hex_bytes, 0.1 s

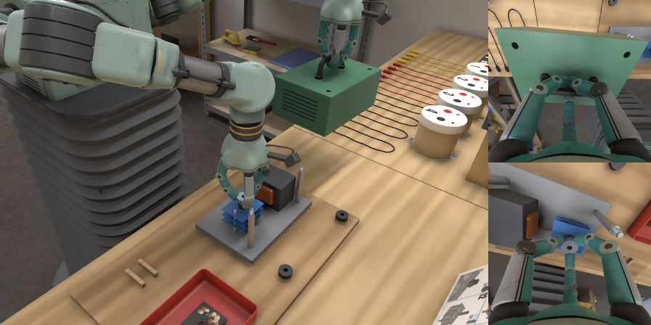R 12 525 591, 0 100 0, -78 0 -62, 21, tips 0 -18 146, 16 8 146, -16 10 146. L 207 338 832, 0 100 0, -16 0 -99, 0, tips 0 4 146, 5 -5 146, -5 -4 147. Base. Camera 632, 1 60 80, 100 -2 0

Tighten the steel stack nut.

8008008008087E6AA9F5D800800800800800800800800800800800800800800800A9A800800800800800800800800800800800800
